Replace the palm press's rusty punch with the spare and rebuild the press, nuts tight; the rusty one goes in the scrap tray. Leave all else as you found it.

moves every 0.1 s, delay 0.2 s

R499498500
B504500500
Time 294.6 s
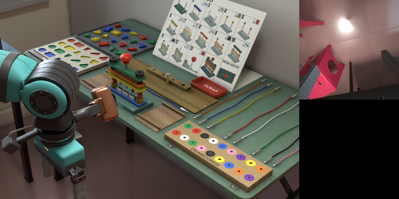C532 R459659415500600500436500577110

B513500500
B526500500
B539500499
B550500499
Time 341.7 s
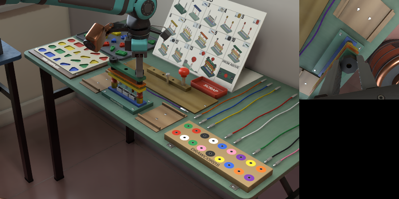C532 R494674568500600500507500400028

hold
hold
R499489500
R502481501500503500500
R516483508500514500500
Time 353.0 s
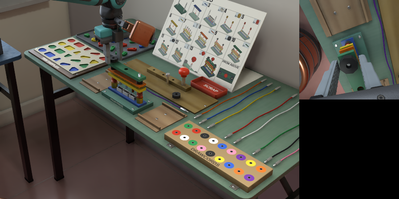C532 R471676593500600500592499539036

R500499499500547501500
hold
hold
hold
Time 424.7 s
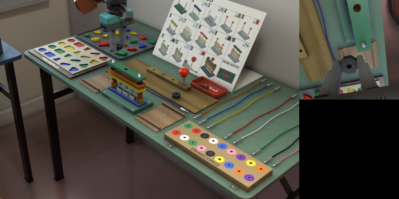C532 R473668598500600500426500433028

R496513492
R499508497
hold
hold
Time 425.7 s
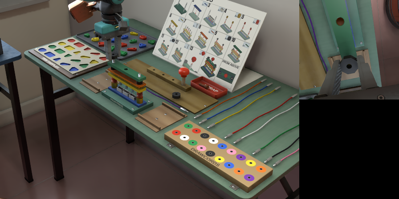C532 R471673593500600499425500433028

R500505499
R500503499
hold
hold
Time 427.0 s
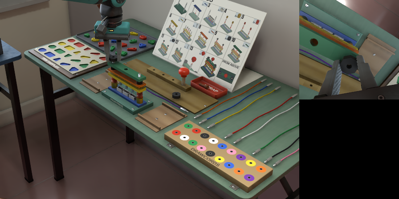C532 R471675593499600500404500529028

R500501499500567499500
R500501499500567499500
R500501499500567499500
R500501499500568499500
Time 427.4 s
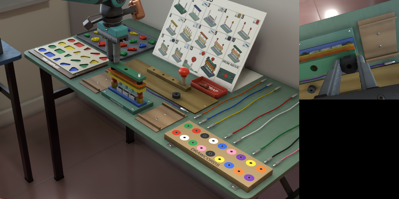C532 R471675593499600500451500587028

R500501499500568499500
R500501499499568499500
R500501499499568499500
R500501499499567499500
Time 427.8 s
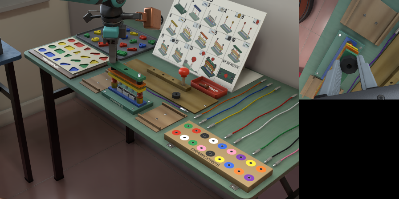C532 R471675593499600500525500597028

R500501499499567499500
R500501499499567500500
R500501498499568500500
R500501498499568500500
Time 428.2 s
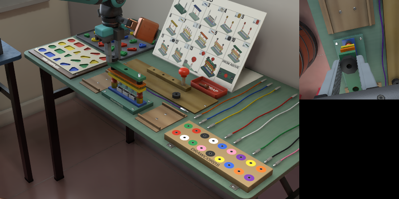C532 R471675593500600501585500553028

R500501498499565500500
R500500499499548500500
R500500499499529500510
R500500499499512500508
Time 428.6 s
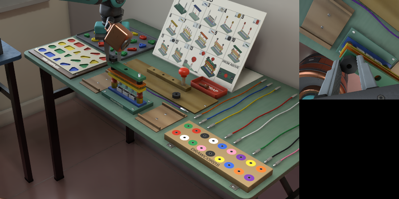C532 R471675593500600500598500481028

hold
R499499499
R499499499500496500500
R499499499500478500500
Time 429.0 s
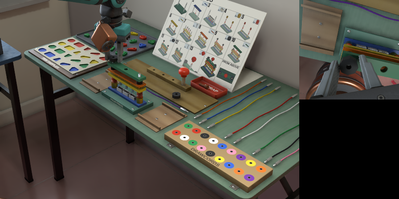C532 R471675593500600500593500464036

R499499499500457500500
R500498499500440500500
R500498499500433500500
R500498499500431500500
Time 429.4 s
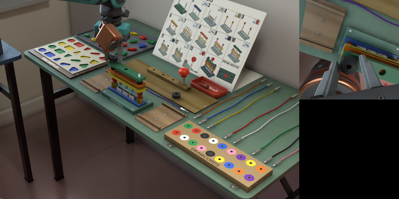C532 R471675593500600499600500491036

R499499499500431500500
R499499499500431500500
R499499499500431500500
R500498499500431500500
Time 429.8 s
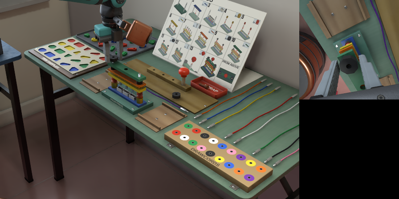C532 R471675593500600499577501564036

R500498499501431500500
R500498499501431500500
R499499499501431500500
R499499499500431500500
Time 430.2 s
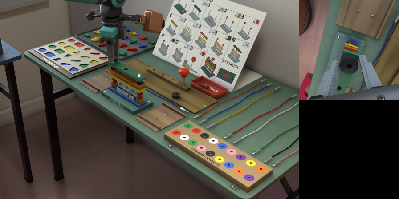C532 R471675593500600499508501600036

R499499499500431500500
R500498499500431500500
R500498499500431501500
R500498499500431501500
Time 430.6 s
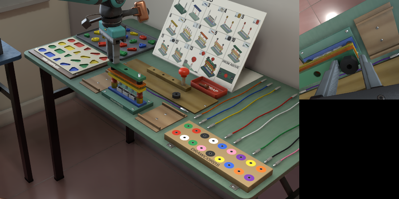C532 R471675593500600499435501576036

R500499499500431501500
R500499500500431501500
R500499499500431501500
R499499499500431501500
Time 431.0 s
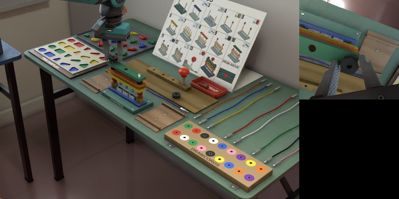C532 R471675593500600499400500507036

R499499499500431501500
R499498499500431500500
R500498500500431500500
R500498499500431500500
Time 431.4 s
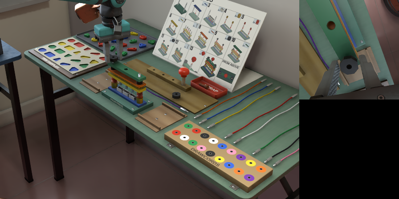C532 R471675593500600500425500434036

R500499499499431500500
R500499499499431500500
R499499499499435500500
R499499500499453500500
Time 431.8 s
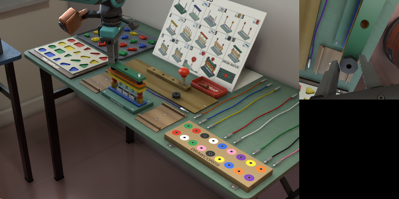C532 R471675593500600500494500400036

R499499499499474500500
hold
hold
hold
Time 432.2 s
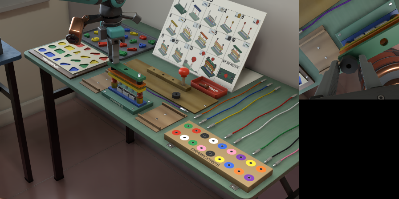C532 R471675593500600500544500410036

hold
R500498500500500500479
hold
hold
hold
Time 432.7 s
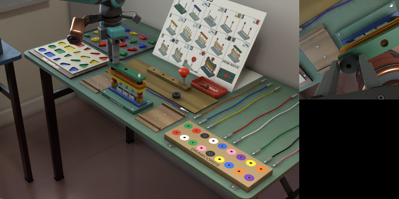C532 R471675593500600499544499410028

R500499499501512500500
R500499499501533500500
R500499499501553500500
R500499499501565500500
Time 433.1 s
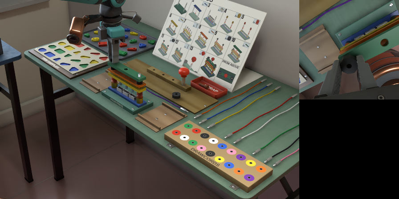C532 R471675593500600499534499406028

R500499499501568500500
R500499499501569500500
R500499499501569499500
R500499499501569499500
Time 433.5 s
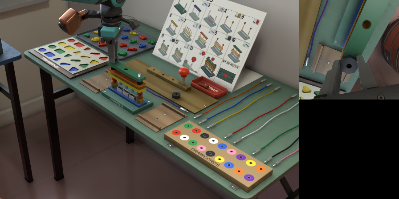C532 R471675593500600499461499408028

R500499499501569499500
R500499499501569499500
R500499499500569499500
R500499499500569499500
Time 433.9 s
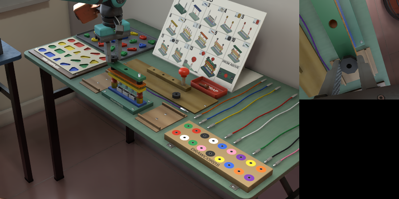C532 R471675593499600500407499463028

R500499499500568499500
R500499499500568498500
R500499499500569499500
R500499499499569499500
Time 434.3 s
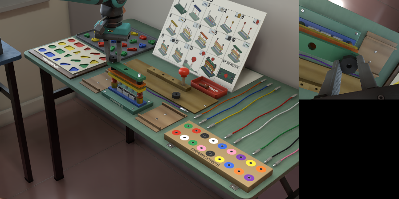C532 R471675593499600500408499539028

R500499499499569499500
R500499499499568499500
R500499499499569499500
R500499499499569499500
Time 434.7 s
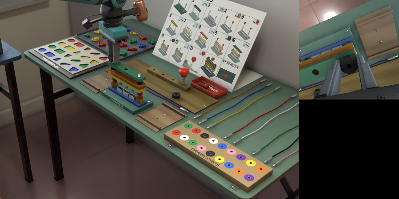C532 R471675593499600501463499593028

R500499499499569499500
R500499499499568500500
R499499499499568500500
R499499499499569500500
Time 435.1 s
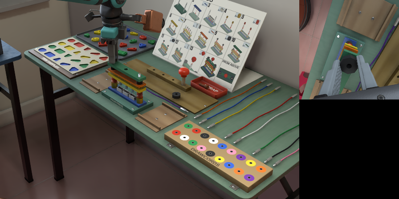C532 R471675593500600501540499592028

R499499499499569500500
R500499499499569500500
R500499499499569500500
R500499499500569500500
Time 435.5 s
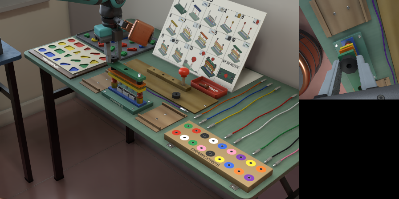C532 R471675593500600500593499537028

R500499499500558500500
R500499499500538500500
R500499499500519500510
R500499499500507500508
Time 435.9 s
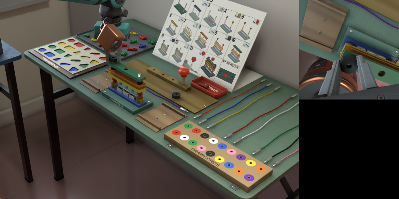C532 R471675593500600500595500470028

hold
hold
R499498499500488500500
R499498499500466500500
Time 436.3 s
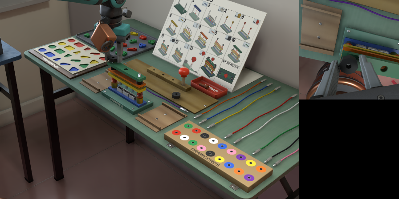C532 R471675593500600500593500464036

R499498499500446500500
R500499499500435500500
R500499499500431500500
R500499500500430500500
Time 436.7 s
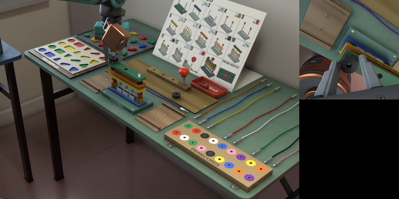C532 R471675593500600500599500511036

R499499500500430500500
R499499499500431500500
R499499499500431500500
R500498499500431500500
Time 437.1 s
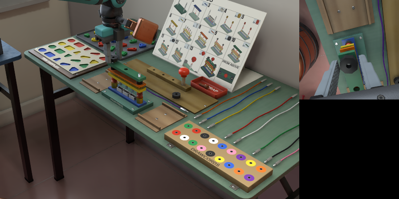C532 R471675593500600500562501579036

R500498499500430500500
R500498499501430500500
R499499499501430500500
R499499499501431500500
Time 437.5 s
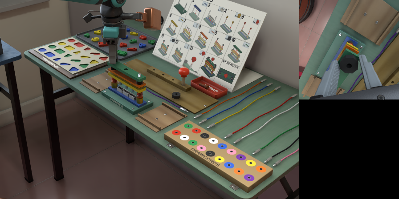C532 R471675593500600499487501599036

R499499499500431500500
R500499499500431500500
R500499499500430501500
R500499499500430501500
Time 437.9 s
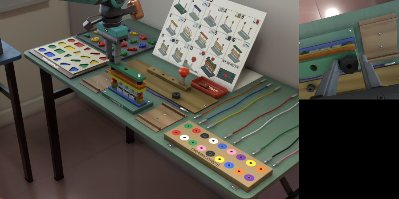C532 R471675593500600499420501560036

R500499499500430501500
R500498499500431501500
R499498499500431501500
R499498500500431501500
